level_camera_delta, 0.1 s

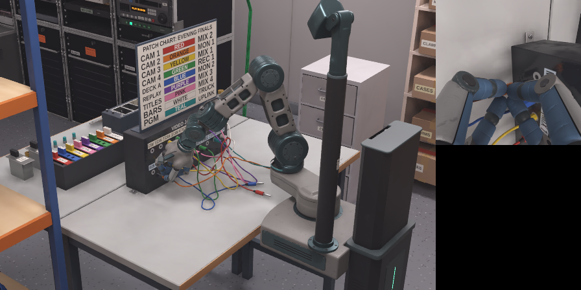R -172 1074 2031, -41 84 37, 3 -39 92, 6, tips 0 -16 155, 11 0 154, 0 9 154, -14 0 155. Base. Camera 2016, 0 43 90, 100 0 0

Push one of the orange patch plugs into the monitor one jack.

R500500500500500500494t500506498i493500496m500493496r511500494 B500500500
